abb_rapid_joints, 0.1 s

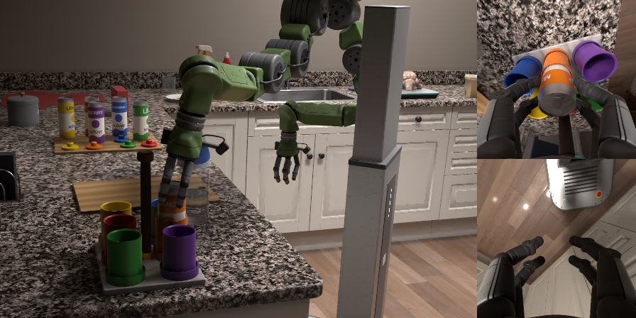R joints 1 -27 -5 119 147 105 63, 246 -200 809, 0 0 -100, 12 99 0, 40, tips 18 -28 147, 18 28 146, -18 28 146, -18 -28 146. L joints 89 48 23 30 49 -115 -113, 144 828 1062, 19 10 -98, -44 90 1, 50, tips 19 34 146, 18 -32 146, -18 -33 146, -18 31 146. Torso joints 838. Base. Camera -466 1877 1471, 39 -88 -26, -91 -41 3
T_ROB_R: MoveAbsJ [1.1,-27.5,-5.2,119.4,147.0,104.6,63.1], vmax, fine, tool0;
T_ROB_R: g_MoveTo 39.7;
T_ROB_R: Set_thumb [18.4,-27.6,146.6];
T_ROB_R: Set_index [18.4,28.1,146.2];
T_ROB_R: Set_middle [-18.4,28.1,146.2];
T_ROB_R: Set_ring [-18.4,-28.1,146.2];
T_ROB_L: MoveAbsJ [88.6,48.0,22.6,29.8,49.2,-115.0,-113.2], vmax, fine, tool0;
T_ROB_L: g_MoveTo 49.6;
T_ROB_L: Set_thumb [19.1,33.6,146.4];
T_ROB_L: Set_index [18.4,-32.0,146.1];
T_ROB_L: Set_middle [-18.4,-32.6,146.2];
T_ROB_L: Set_ring [-18.4,30.9,146.3];
Set_torso [837.6];
Set_base [0.0,0.0,0.0];

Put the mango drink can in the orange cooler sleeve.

T_ROB_R: MoveAbsJ [1.1,-27.5,-5.2,119.4,147.0,104.6,63.0], vmax, fine, tool0;
T_ROB_R: g_MoveTo 40.2;
T_ROB_R: Set_thumb [18.4,-27.8,146.7];
T_ROB_R: Set_index [18.4,28.4,146.3];
T_ROB_R: Set_middle [-18.4,28.4,146.3];
T_ROB_R: Set_ring [-18.4,-28.4,146.3];
T_ROB_L: MoveAbsJ [88.6,47.9,22.7,29.8,49.2,-115.1,-113.1], vmax, fine, tool0;
T_ROB_L: g_MoveTo 61.3;
T_ROB_L: Set_thumb [18.1,38.6,146.4];
T_ROB_L: Set_index [18.4,-37.7,146.0];
T_ROB_L: Set_middle [-18.4,-39.0,146.2];
T_ROB_L: Set_ring [-18.4,38.9,146.3];
Set_base [-0.1,0.1,0.0];
